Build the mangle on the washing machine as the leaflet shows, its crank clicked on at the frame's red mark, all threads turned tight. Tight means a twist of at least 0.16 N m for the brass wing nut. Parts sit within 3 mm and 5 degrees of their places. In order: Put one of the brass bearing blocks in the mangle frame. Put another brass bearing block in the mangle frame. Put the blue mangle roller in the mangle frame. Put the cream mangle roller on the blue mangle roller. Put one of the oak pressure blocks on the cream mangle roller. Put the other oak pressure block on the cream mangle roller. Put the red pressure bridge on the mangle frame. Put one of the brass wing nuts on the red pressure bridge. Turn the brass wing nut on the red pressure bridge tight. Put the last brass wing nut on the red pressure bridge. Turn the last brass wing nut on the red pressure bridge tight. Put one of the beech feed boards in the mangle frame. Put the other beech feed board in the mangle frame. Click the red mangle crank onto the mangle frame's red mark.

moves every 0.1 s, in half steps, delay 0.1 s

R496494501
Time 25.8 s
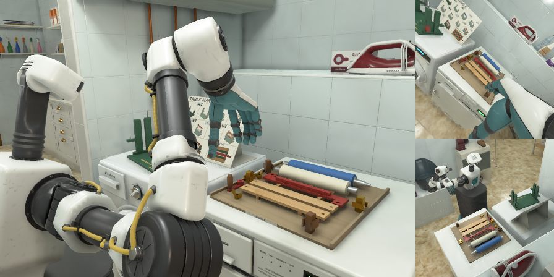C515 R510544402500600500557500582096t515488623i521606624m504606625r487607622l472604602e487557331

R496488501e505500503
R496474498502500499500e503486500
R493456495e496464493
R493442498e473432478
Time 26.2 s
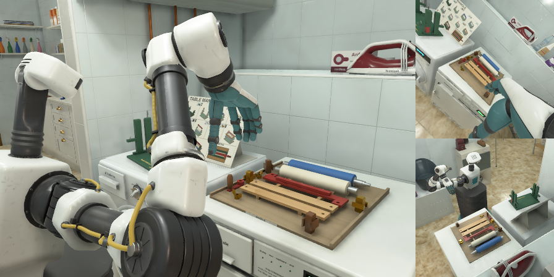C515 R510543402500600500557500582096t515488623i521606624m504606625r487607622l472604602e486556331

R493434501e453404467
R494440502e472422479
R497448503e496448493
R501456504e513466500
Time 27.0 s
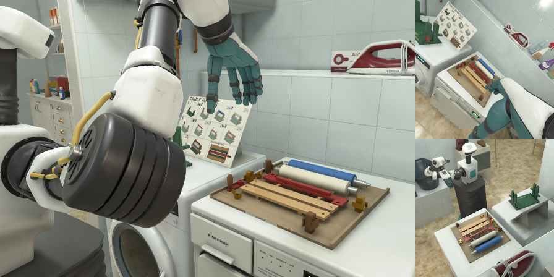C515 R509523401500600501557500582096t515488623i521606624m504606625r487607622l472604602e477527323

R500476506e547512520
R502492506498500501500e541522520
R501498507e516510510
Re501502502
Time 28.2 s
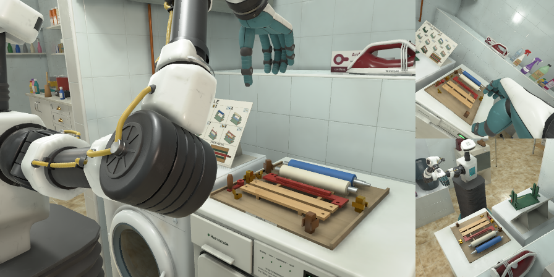C515 R529507404508597525563476574067t515506625i521587625m504588625r488589622l472593608e485527328

R597470499528518492500t500501500i500499500m500499500r500494500l500492501
R598478497527518495500t501511499i500495499m500497499r500494500l500492500
R601488498524520498500t500502500i500496500m500495500l500497500
R602496496523522499500t500503500m500495500l500497500
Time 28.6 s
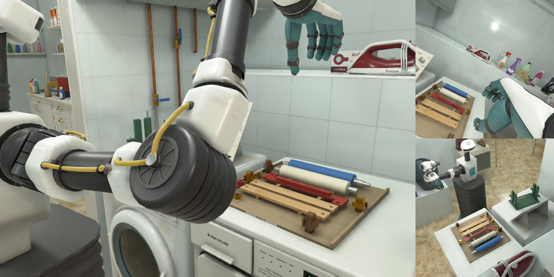C515 R548503405514590541569461561054t515513624i521581625m504582625r488580622l473582610e491533333

R601508498520522499500t500502500i500499500m500500501
R598518500516522500500t501518497i500491499m500497499
R596530504513522502500t499500500i500499500m500499500
R592538508510522505500i500502501m500498500
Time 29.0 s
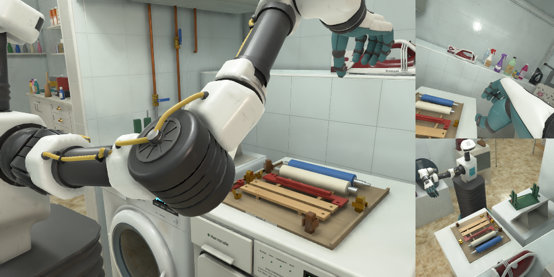C515 R570506404521584551578454543040t516522624i521574625m504578625r488577622l472579610e491529334

R587548515507520505500t499491501
R579556521502520506500i500502500
R570564529498520507500
R564572535497518508500
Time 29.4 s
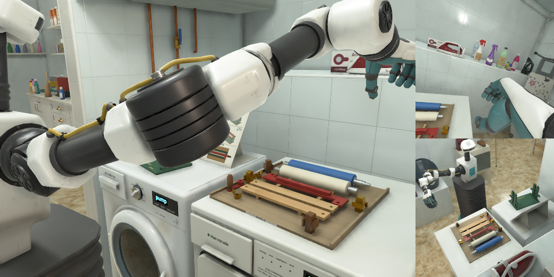C515 R590516407525582551585456529044t515517624i521576626m504576625r488577622l472579610e490516339

R554576541494516508500
R545578546489514509500
R536580551485512507500
R527582556482510507500
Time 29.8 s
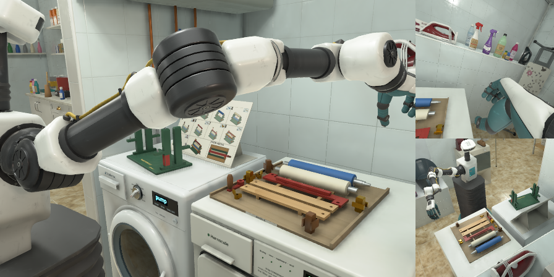C515 R603534414524586544591464521044t515517624i521576625m504576625r488577622l472579610e494505356

R517584562478508508500
R508580567477506507500
R498580571474502507500
R490576572471500506500
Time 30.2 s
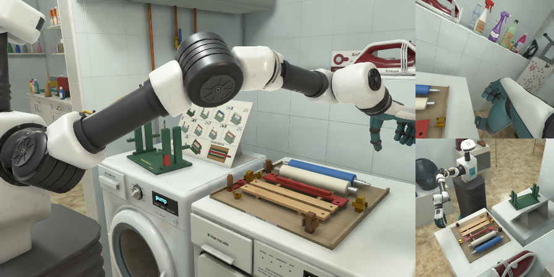C515 R609552426521593529594472520044t515517624i521576625m504576625r488577622l472579610e499505380

R482572577470496505500
R476564573470494502500
R481538545480496501500
R489510515
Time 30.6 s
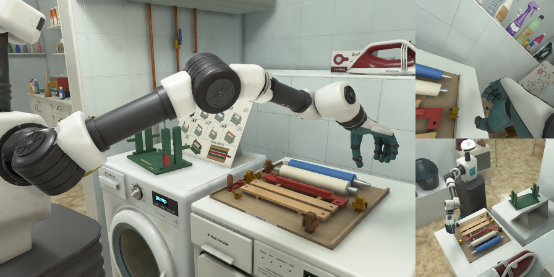C515 R606570443517598506594482529044t515517624i521576625m504576625r488577622l472579610e500512402

hold
hold
hold
B500500501
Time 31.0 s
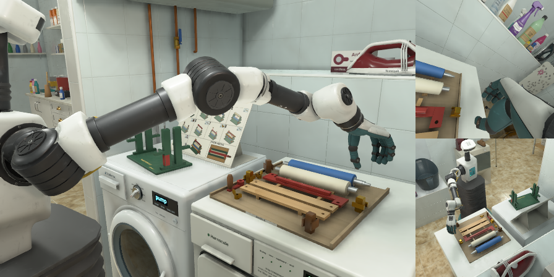C515 R606570444517598505594482529044t515517624i521576625m504576625r488577622l472579610e500513405

B502500509
B506500524
B510501541
B513502554
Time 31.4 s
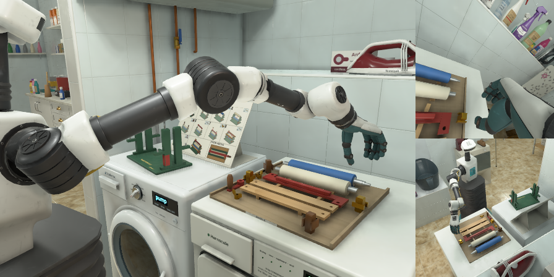C515 R605570451517598506593482532044t515517624i521576625m504576625r488577622l472579610e500513410

B515502563
B516501567
B516501566
B515502560
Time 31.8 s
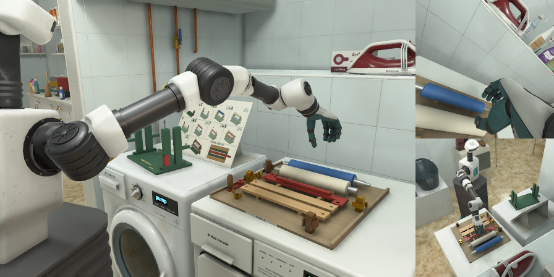C515 R595571498515598508586482548044t515517624i521576625m504576625r488577622l472579610e499513437

B512502550
B508501536
B505500521
hold
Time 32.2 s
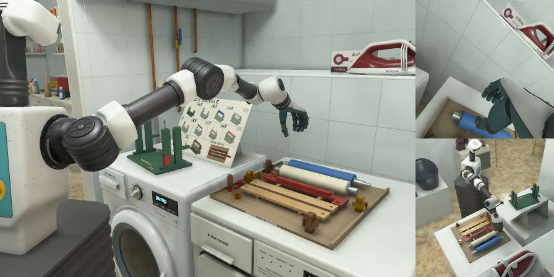C515 R579570536514598511577482561044t515517624i521576625m504576625r488577622l472579610e494513459

hold
hold
hold
hold
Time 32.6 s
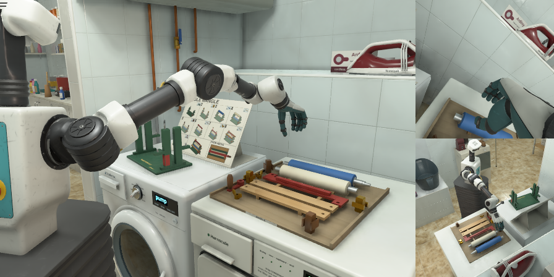C515 R579570536514598511577482562044t515517624i521576625m504576625r488577622l472579610e494513460

hold
hold
hold
R504504463492502494500
R513512434482502489500
